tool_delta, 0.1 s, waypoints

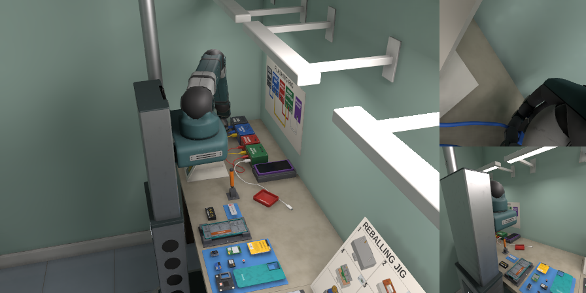R 8 1072 1934, 28 96 6, -22 0 98, 0, tips 19 40 105, 20 51 106, 6 43 66. Base. Camera 1095, -1 52 85, 100 3 0

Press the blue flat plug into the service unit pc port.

R494502502500500501501t502519488i504484488m500501497 B500500500
